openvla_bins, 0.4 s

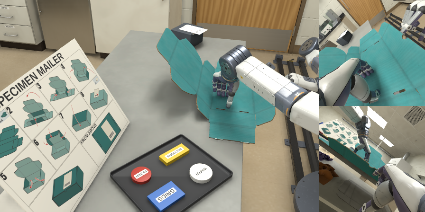R 424 -34 1109, -72 51 47, -68 -65 -34, 68, tips 15 -12 123, 15 98 126, 6 44 75, -10 40 66, -21 39 60. L 234 -24 1048, -1 82 57, -8 57 -82, 50, tips 15 -15 124, 20 -80 125, 4 -79 125, -12 -80 122, -28 -82 109. Base. Camera 1374, 0 -82 -57

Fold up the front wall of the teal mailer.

113 107 118 119 160 82 196 128 128 128 129 134 125 128 128 128 128 128 128 128 128 128 128 128 128 128 128 128 128 128 128 128 128 128 129 128 128 128 128 128 128 128 128 128 128 128 128
